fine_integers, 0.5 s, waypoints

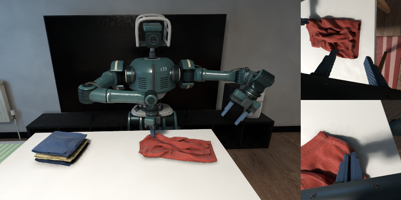R 349 -12 888, -11 4 -99, -95 30 11, 3. L 456 330 1021, -9 -50 -86, 32 81 -50, 58. Base. Camera 1196 -48 1373, -94 3 -33, 3 100 -1
34911,-1219,88762,18147,-24861,-1514,275,45634,32967,102091,5269,29839,-8230,5840,0,0,0

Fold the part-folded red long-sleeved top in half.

35923,-2137,89046,15376,-25502,-3718,2,45637,32969,102089,5270,29841,-8228,5840,-22,7,-1
